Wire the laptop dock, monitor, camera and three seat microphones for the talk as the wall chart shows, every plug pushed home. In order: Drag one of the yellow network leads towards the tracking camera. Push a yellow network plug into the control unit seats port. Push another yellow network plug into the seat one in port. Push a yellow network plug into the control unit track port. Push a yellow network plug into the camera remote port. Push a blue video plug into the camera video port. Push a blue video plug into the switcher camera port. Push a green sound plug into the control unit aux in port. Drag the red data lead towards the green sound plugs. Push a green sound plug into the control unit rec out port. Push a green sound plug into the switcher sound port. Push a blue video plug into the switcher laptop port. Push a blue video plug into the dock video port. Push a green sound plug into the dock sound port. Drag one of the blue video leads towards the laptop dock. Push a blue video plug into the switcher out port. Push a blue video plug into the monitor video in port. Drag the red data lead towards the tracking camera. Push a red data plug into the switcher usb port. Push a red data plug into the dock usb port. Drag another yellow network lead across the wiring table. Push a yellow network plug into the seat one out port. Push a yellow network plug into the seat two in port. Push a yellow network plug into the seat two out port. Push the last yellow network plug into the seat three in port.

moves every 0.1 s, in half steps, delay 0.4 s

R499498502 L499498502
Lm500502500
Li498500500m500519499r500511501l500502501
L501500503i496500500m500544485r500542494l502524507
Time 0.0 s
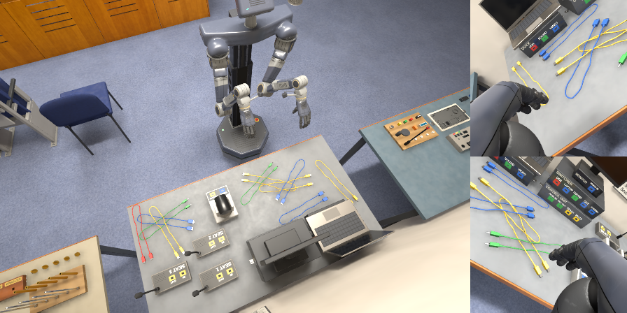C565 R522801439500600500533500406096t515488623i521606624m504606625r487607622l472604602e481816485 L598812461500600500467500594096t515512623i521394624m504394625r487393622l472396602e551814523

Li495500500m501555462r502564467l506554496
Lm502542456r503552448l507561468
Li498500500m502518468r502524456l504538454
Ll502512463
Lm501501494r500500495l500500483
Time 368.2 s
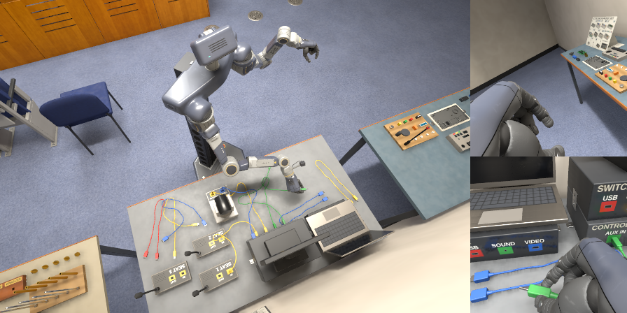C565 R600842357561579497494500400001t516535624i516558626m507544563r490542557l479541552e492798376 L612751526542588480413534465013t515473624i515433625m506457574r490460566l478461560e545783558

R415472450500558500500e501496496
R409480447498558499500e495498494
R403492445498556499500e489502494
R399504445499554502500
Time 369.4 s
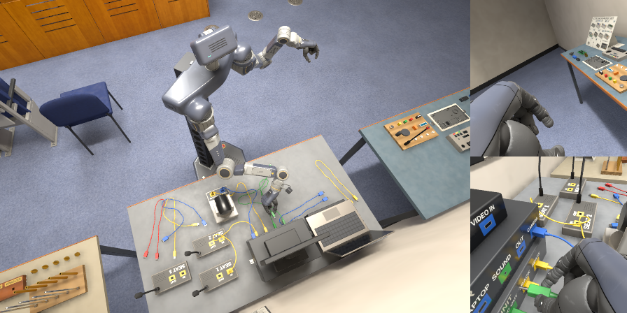C565 R550833318525579444409500459001t516536624i516558626m507545563r490543556l478542551e487798372 L612751526542588480413534465013t515473624i515433625m506457574r490460566l478461560e545783558

Rt501513496i502487495
R497498500t501508498i501491497
hold
hold
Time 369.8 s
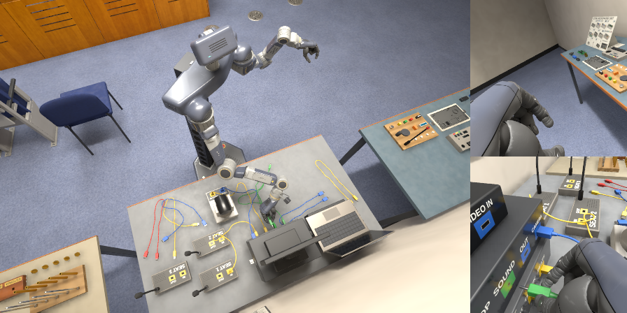C565 R549838311523579443407500463001t516536624i516558626m507545563r490543556l478542551e488797371 L612751525542588480413534465013t515473624i515433625m506457574r490460566l478461560e545783558

hold
R501498493503500502500
R504498485508500503500
R504500485508502503500
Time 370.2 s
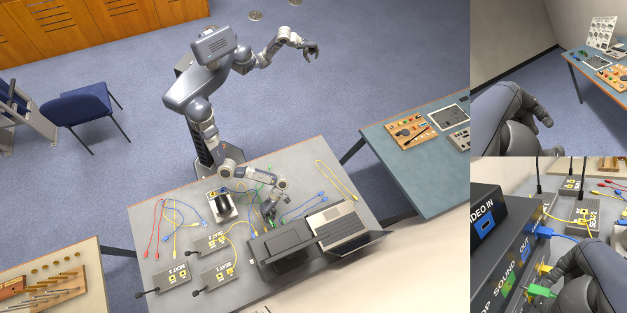C565 R549838311523579443407500463002t517535625i516558625m507545563r490543556l478542551e489797371 L612751526542588480413534465013t515473624i515433625m506457574r490460566l478461560e545783558

R503500487506502502500
R503500490504500501500
R502498491
R499498492
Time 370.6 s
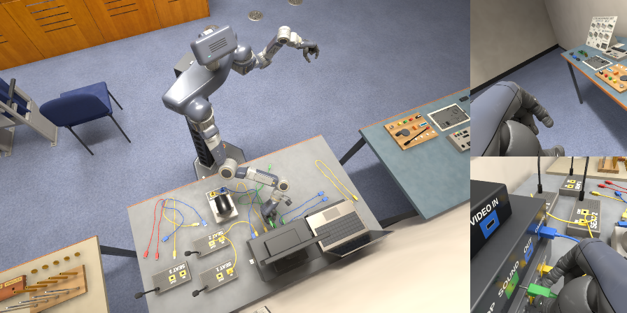C565 R550838309522581446407500463002t517535625i516558625m507545563r490543556l478542551e490795371 L612751526542588480413534465013t515473624i515433625m506457574r490460566l478461560e545783558

R500498490
hold
R500498497t501510497
Rt502512496i502489496
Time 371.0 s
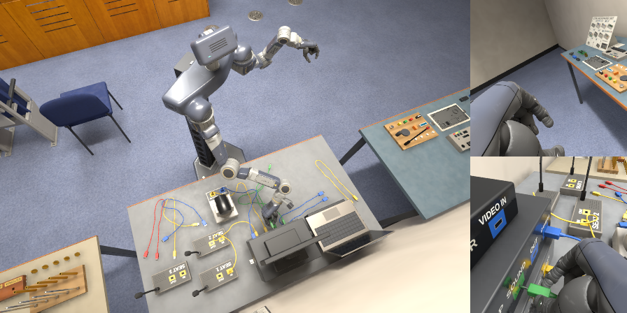C565 R551838307521583448407500463002t517535625i516558625m507545563r490543556l478542551e493792370 L612751525542588480413534465013t515473624i515433625m506457574r490460566l478461560e545783558

Rt502513496i502487496
Rt503517494i503482493
R502498494t504526489i505474488
R506498489t504529487i506471486
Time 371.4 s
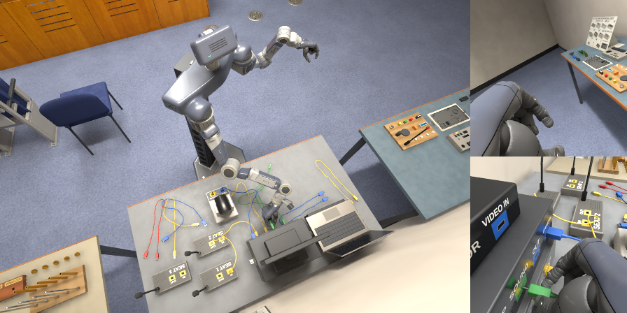C565 R551838306521583448407500463001t516535625i516558625m507545563r490543556l478542551e494792369 L612751526542588480413534465013t515473624i515433625m506457574r490460566l478461560e545783558

R507498488
R508498486
R509500485
R511498483
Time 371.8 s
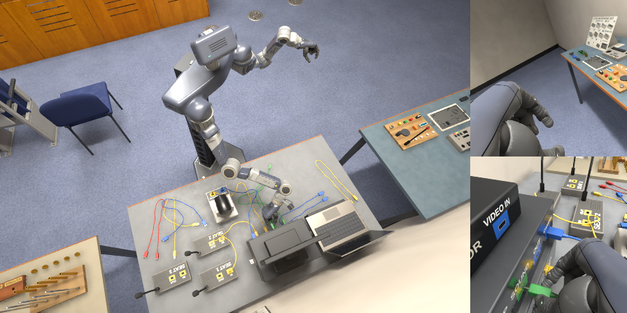C565 R551838305520583448407500463000t516536624i516558625m507545563r490543556l478542551e494791369 L612751526542588480413534465013t515473624i515433625m506457574r490460566l478461560e545783558

R512498481
R513500480
R514500478t507526488
R513500480t506527488i506470485
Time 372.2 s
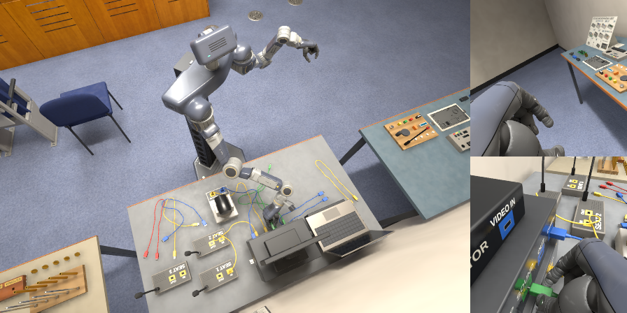C565 R552838304520583448407500464000t515537624i516559626m507545563r490543556l478542551e496789369 L612751526542588480413534465013t515473624i515433625m506457574r490460566l478461560e545783558

R512500481
hold
hold
hold
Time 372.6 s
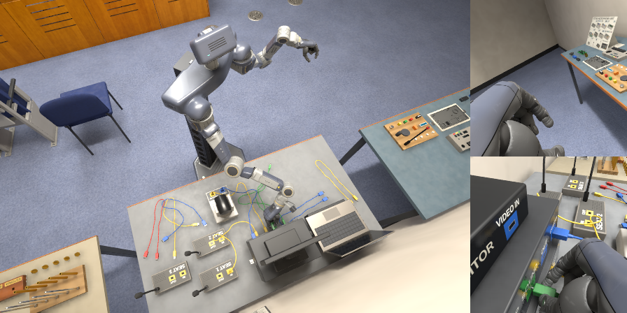C565 R553838303519583448407499464000t511538623i515560626m507545563r490543556l478542551e499787369 L612751526542588480413534465013t515473624i515433625m506457574r490460566l478461560e545783558

R511500483
R512500481
R512500481
R509502485
hold
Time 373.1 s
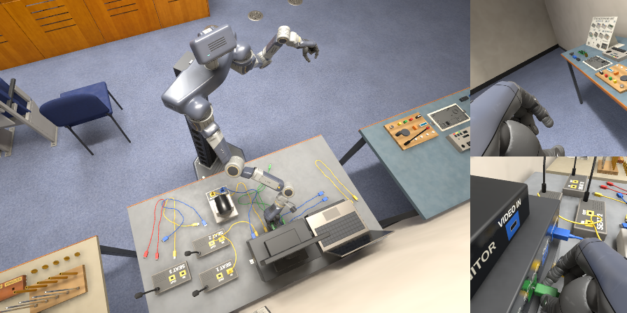C565 R553838303519583448406499465000t509539623i515560626m507545563r490543556l478542551e499787369 L612751526542588480413534465013t515473624i515433625m506457574r490460566l478461560e545783558

hold
hold
hold
R505500491
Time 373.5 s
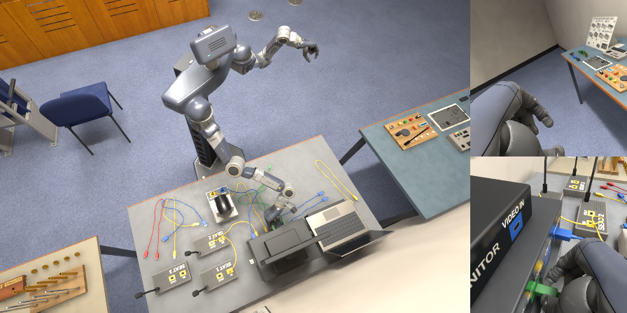C565 R554838302519583448407499465000t510539623i515561626m507545563r490543556l478542551e500786369 L612751526542588480413534465013t515473624i515433625m506457574r490460566l478461560e545783557

R502500497
R500500500
R498500503e488504493
Re492502494
hold
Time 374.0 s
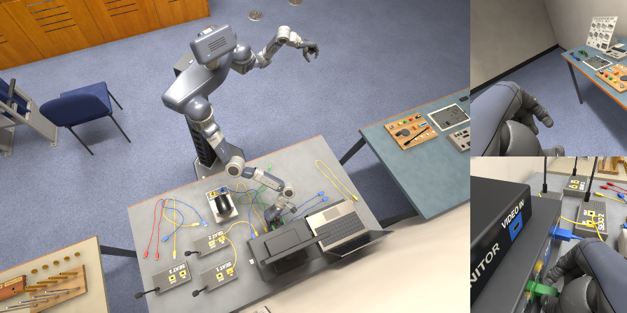C565 R553838302519583448407500464000t510539623i515560626m507545563r490543556l478542551e500786369 L612751526542588480413534465013t515473624i515433625m506457574r490460566l478461560e545783557

R499498502t506526488
hold
hold
R500500500t504520492i504476490
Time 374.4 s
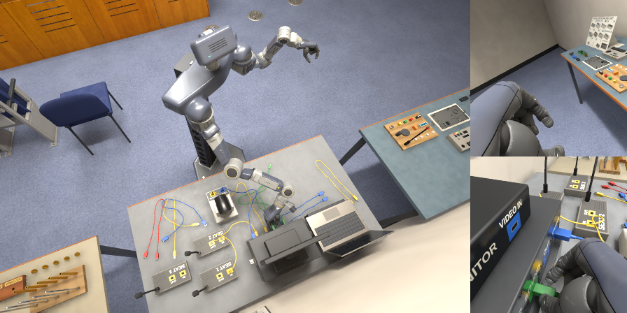C565 R553838302520583448407500464000t512539623i516560626m507545563r490543556l478542551e497788368 L612751525542588480413534465013t515473624i515433625m506457574r490460566l478461560e545783558

Rt501507498i501492498
Rt500499500i500501500
R498498499t500498500i499502500
R496496502t500497500i499502499
R494492508t500496500i499503499
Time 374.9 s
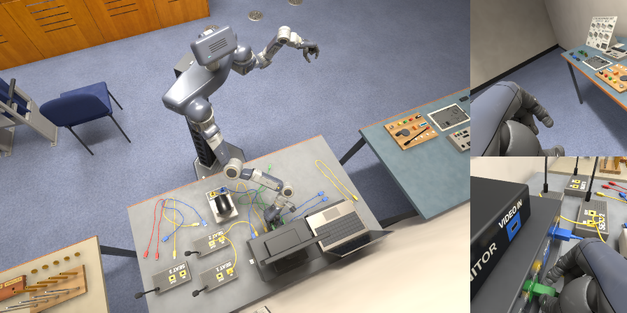C565 R553838302520583448407500464000t511539623i516560626m507545563r490543556l478542551e497788368 L612751525542588480413534465013t515473624i515433625m506457574r490460566l478461560e545783558

R491484515t502488501i500510499m500498503r500498503l500500503
R486474525t503488501i500509499m500499507r500499503l500499503
R480466535i500505500m500500506r500498506l501498506
R474460543500502503500t502496500m500500506
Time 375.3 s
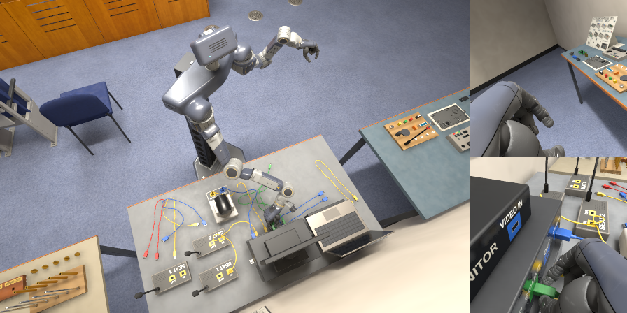C565 R553838303521583448407500463003t511536623i515564626m507545563r490543556l478542551e497788368 L612751525542588480413534465013t515473624i515433625m506457574r490460566l478461560e545783558

R467454556499502504500t501498500i500498500m500500505l500500503
R466450560499502504500r500500502l500500502
R481452544500500500500i500499500r500500502l500500502
R498458519501500496500r500500502
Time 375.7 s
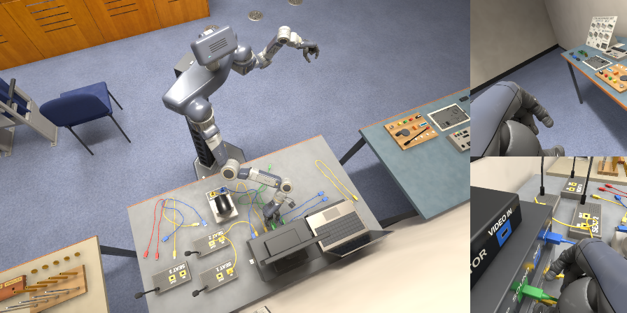C565 R551833308521583448407500463018t514525624i515572625m507544569r490542560l478540554e492792368 L612751526542588480413534465013t515473624i515433625m506457574r490460566l478461560e545783558

R503474502r500500502
hold
Rr500499501
hold
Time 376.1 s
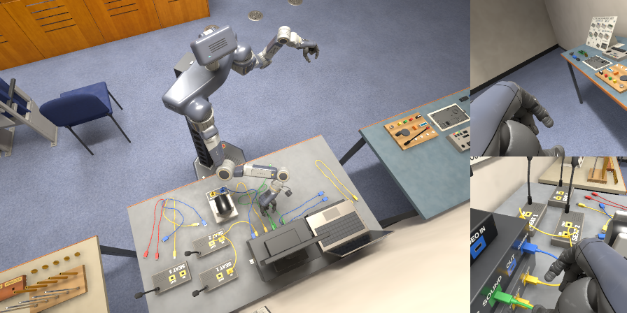C565 R546822319519583447407498464019t515523624i515571625m507543573r490541564l478540558e487796369 L612751526542588480413534465013t515473624i515433625m506457574r490460566l478461560e545783558

B501501500
B506507500
B515517501
B525529501
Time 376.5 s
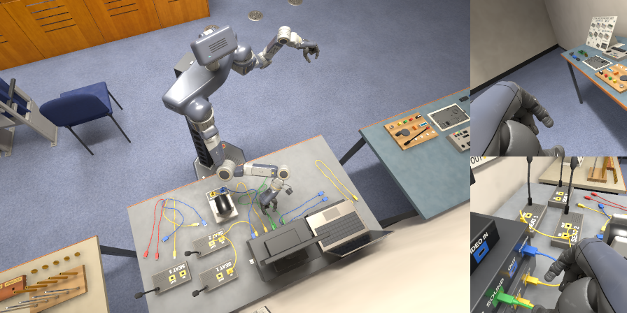C565 R546819319520583448407500464019t515523624i515571626m507543574r490540566l478540559e488795369 L612751525542588480413534465013t515473624i515433625m506457574r490460566l478461560e545783558

B532538501
B535542501
B534540502
B529535501
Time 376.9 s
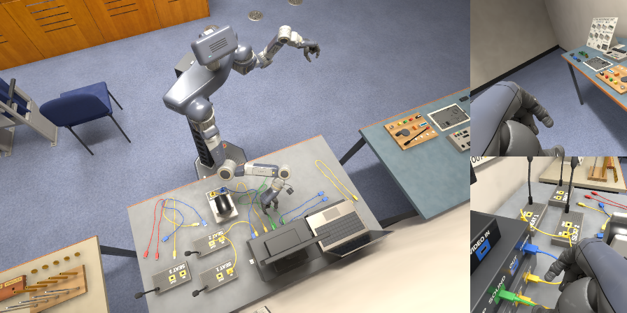C565 R551819321521583448407501464019t515523624i515571626m507543574r490540566l478540559e497795372 L616750527543588480413535465013t515473624i515433625m506457574r490460566l478461560e553783561

B521525501
B511513500
hold
hold
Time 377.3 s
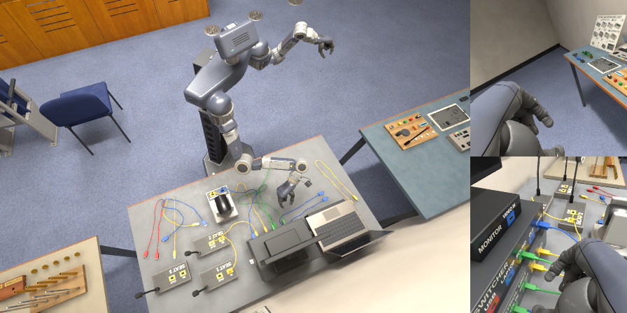C565 R573819330520583447407499463019t515523624i515571626m507543574r490540566l478540559e513795379 L638752537542589480413533464013t515473624i515433625m506457574r490460566l478461560e570783568

hold
R503498502500498500500
hold
hold
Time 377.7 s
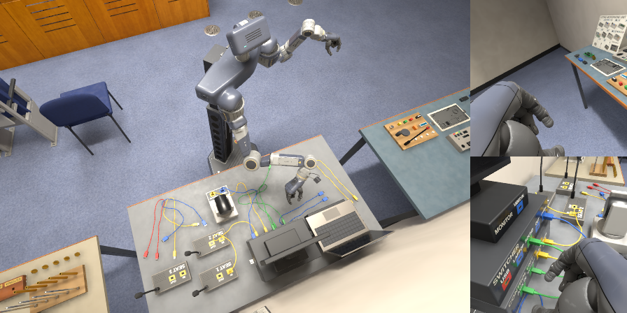C565 R581819333520583447407500463019t515523624i515571626m507543574r490540566l478540559e521795382 L646752540542588480413534464013t515473624i515433625m506457574r490460566l478461560e578783572

hold
hold
R494500498
R496500499
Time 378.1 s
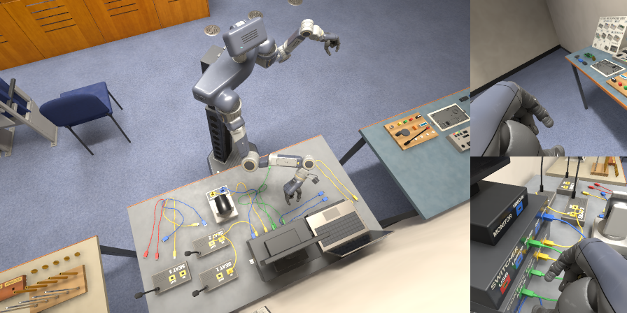C565 R580819333521583448407500463019t515523624i515571626m507543574r490540566l478540559e521795382 L645751539543588480413534464013t515473624i515433625m506457574r490460566l478461560e578783571

R500492503500494500500
R505480507500484500500
R511478509500476500500
R514486511500470500500
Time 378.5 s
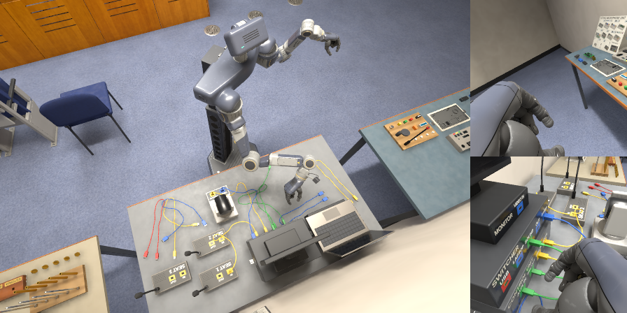C565 R580819333521583448407500463019t515523624i515571626m507543574r490540566l478540559e521795382 L645751540543588480413534464013t515473624i515433625m506457574r490460566l478461560e578783571

R523498513502462501500
R530506516502456501500
R539510518503450500500e474510497
R546516519503444500500e471508495
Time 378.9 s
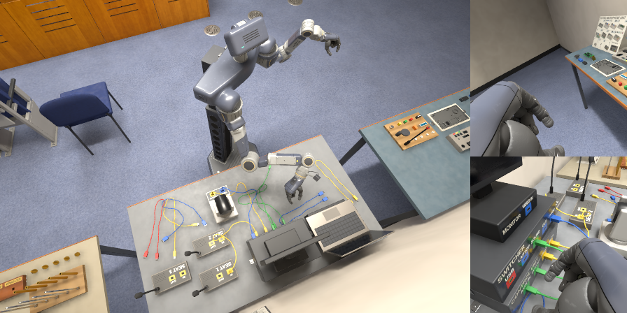C565 R582816334526583450412500453019t515523624i515571626m507543574r490540566l478540559e519796382 L645751540542588480413534464013t515473624i515433625m506457574r490460566l478461560e578783571

R551522519502442501500e474506497
R552524521500442503500e477506497
R554528519500440503500e480504497
R555534518502440501500e482500494
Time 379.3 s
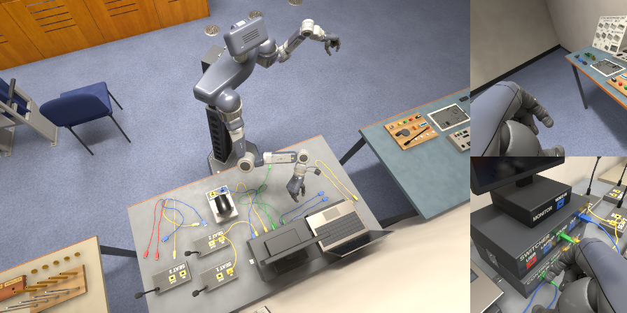C565 R590817338540584462431500427019t515523624i515571626m507543574r490540566l478540559e514798382 L645751540542588480413534464013t515473624i515433625m506457574r490460566l478461560e578783571

R558538517502442501500
R558542517500442503500
R559550518500440503500
R561560520500440503500
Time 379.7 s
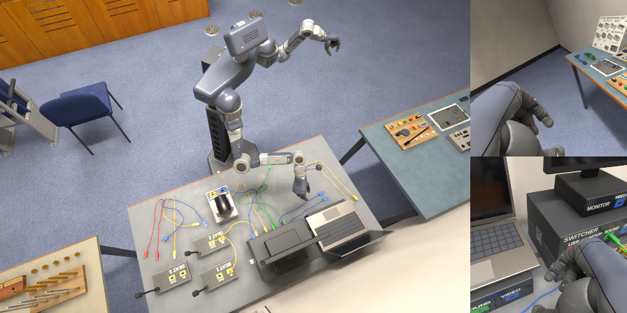C565 R602823343550585483469499405019t515523624i515571626m507543574r490540566l478540559e509799381 L645751540542588480413534464013t515473624i515433625m506457574r490460566l478461560e578783571

R558574520502446501500e524480486
R551588519500452500500e533478490
R539580515498468499500e537486501
R523562510500486497500e533496510
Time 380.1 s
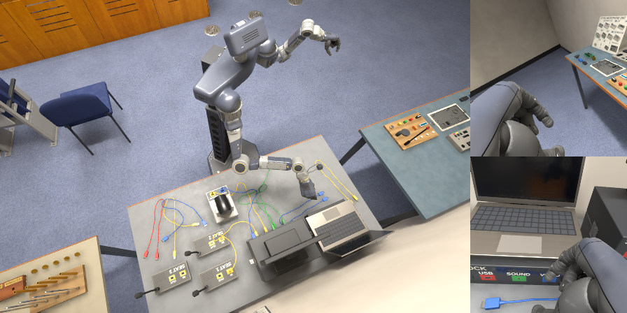C565 R616832348550586507513500401019t515523624i515571626m507543574r490540566l479540559e508798379 L645751540542588480413534464013t515473624i515433625m506457574r490460566l478461560e578783571

R508538506
R500516503500500500500
hold
hold
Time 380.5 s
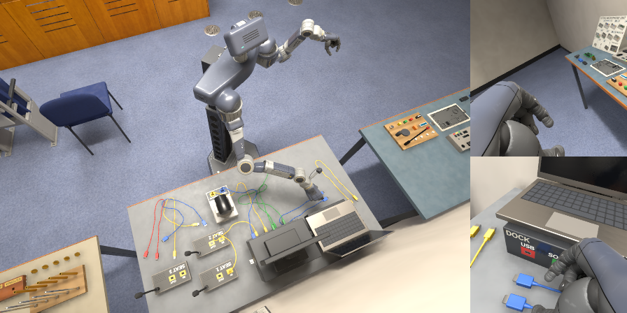C565 R627850353544587523546500411019t515523624i515571626m507543574r490540566l479540559e514794377 L645751540542588480413534464013t515473624i515433625m506457574r490460566l478461560e578783571

hold
hold
hold
R500498500
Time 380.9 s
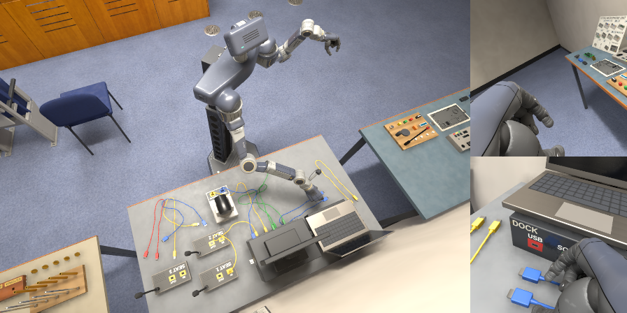C565 R628855354544587524548500412019t515523624i515571626m507543574r490540566l479540559e517794379 L645751540543588480413534464013t515473624i515433625m506457574r490460566l478461560e578783571

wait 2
R497502500
R506520505
R517538511500498500500
R520540513
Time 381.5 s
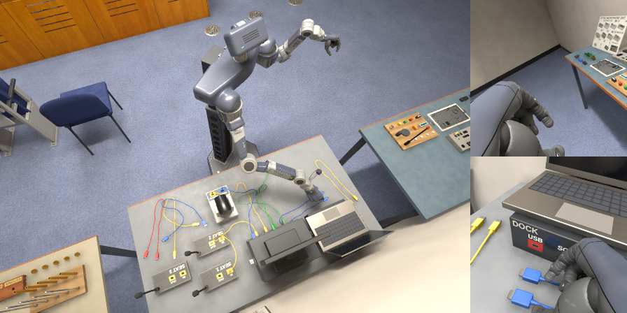C565 R629855354544587524547500412019t515523624i515571626m507543574r490540566l479540559e517794379 L645751540542588480413534464013t515473624i515433625m506457574r490460566l478461560e578783571

R517534511500498500500
R513528510
R508520506
R502510504
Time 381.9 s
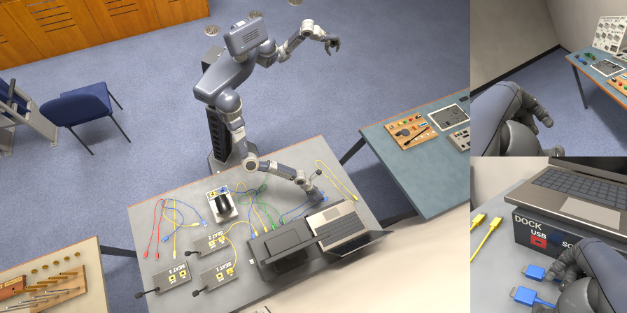C565 R631859355544587524548500412019t515523624i515571626m507543574r490540566l479540559e521794381 L645751540543588480413534464013t515473624i515433625m506457574r490460566l478461560e578783571

hold
R497500500
hold
Rt500503500i500495500
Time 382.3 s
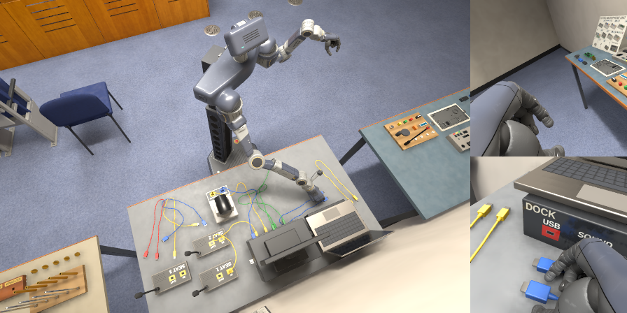C565 R634866357543587525549500413019t515523624i515571626m507543574r490540566l479540559e527793384 L645751540542588480413534464013t515473624i515433625m506457574r490460566l478461560e578783571

Rt500504500
Ri500494500
Rt500504500i500494500
Rt500503500i500494500
Rt500503500i500494499
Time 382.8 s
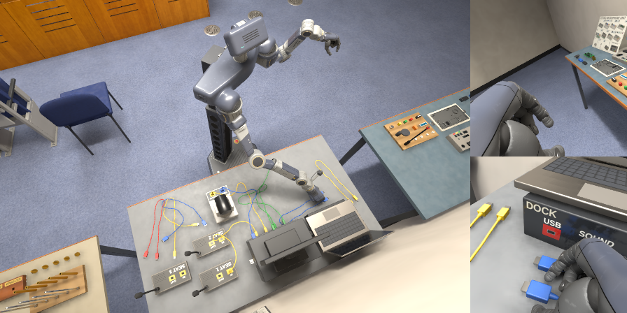C565 R634866357543587525549500413019t515523624i515570626m507543574r490540566l479540559e528793384 L645751540542588480413534464013t515473624i515433625m506457574r490460566l478461560e578783571

Rt500504500i501493499
Rt500502500i501495499
Rt501511497i502488496m500500498r500501498l500500499
Rt501519494i503480493m500500497r500500497l500500497
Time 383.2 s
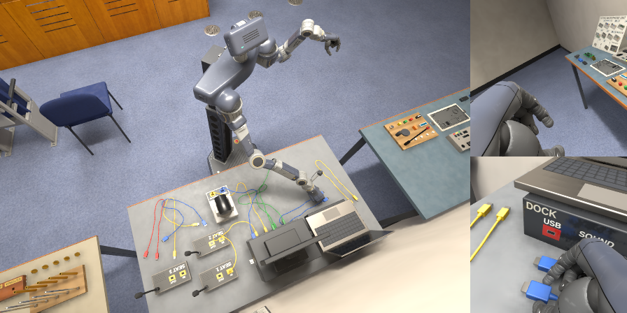C565 R634866357543587524549500413010t515528624i515564626m507543574r490540566l479540559e528793384 L645751540542588480413534464013t515473624i515433625m506457574r490460566l478461560e578783571

Rt501522492i503478491m500500497l501500497
Rt501522492m500500497r500500497
Ri504478491m500500497r500500497l501501498
Rt502519494i504480493m500500497l500500498
Rt502521493i504478491m500500497r500500497l500500498
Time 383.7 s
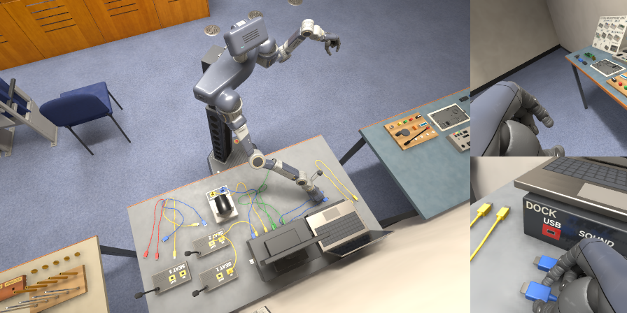C565 R634866357543587525549500413007t516529624i516560625m507544572r490540564l478540558e528793384 L645751540542588480413534464013t515473624i515433625m506457574r490460566l478461560e578783571

R497494500t501514496i503486495m500500497l500500498
R496474499t500509498i501490497m500500497r500501497l500501498
R494448498t500510498m500500497l500501498
R488420493501510498500l500501498e465498473
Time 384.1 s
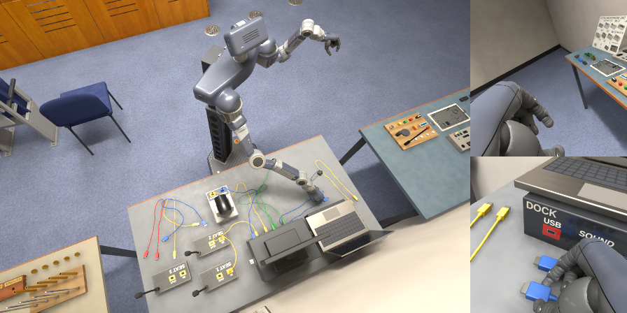C565 R634866357543587525549500413007t516530624i516560626m507544568r490540561l479540555e528793384 L645751540542588480413534464013t515473624i515433625m506457574r490460566l478461560e578783571

R478400486501522498500t501511497m500501498r499501499e464498474
R466394476500534500500t501512496i501489496l500501499e466502481
R453398469500542500500t502514496i502486495r499501499e471502488
R441410462500550500500t502516495i502484494r500501499e478504493
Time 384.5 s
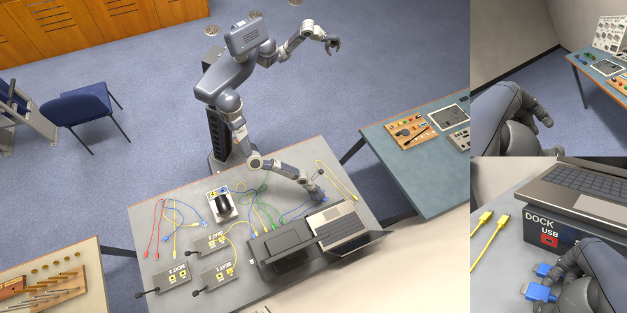C565 R634859357544587524548500412008t515529624i516560626m507544564r491541558l478541552e525793382 L645751540542588480413534464013t515473624i515433625m506457574r490460566l478461560e578783571

R432422460500554500500t502518494i503482493r500502499e484504498
R426440462500556500500t502520493i503480492e490506500
R420454463500558500500t503522492i504478491e492504501
R416466465502558501500
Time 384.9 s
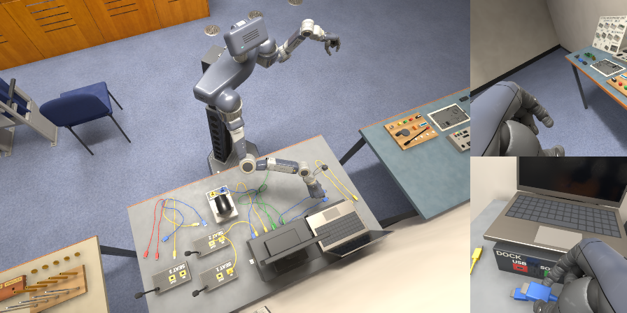C565 R624834349550586509518500402008t515529624i516560626m507545563r490542556l478542551e515794378 L645751540542588480413534464013t515473624i515433625m506457574r490460566l478461560e578783571

R413476465502556501500
R412488467500556503500
R409496467500558503500
R406506467500558500500e492508504
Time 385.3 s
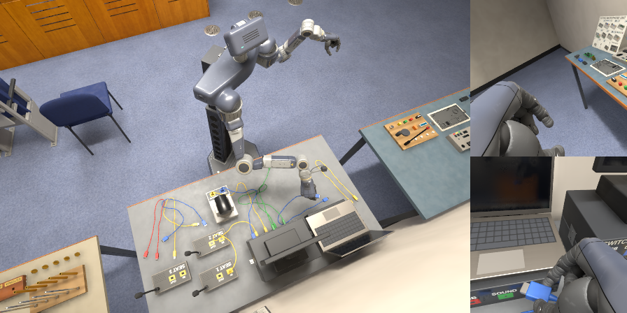C565 R610824342550586490481500402007t515530624i516560625m507545563r490543556l478542551e512795378 L645751540542588480413534464013t515473624i515433625m506457574r490460566l478461560e578783571

R403516465500556500500
R403528462502556501500
R405538459502556501500
R416550452499550502500t501518494i503481493
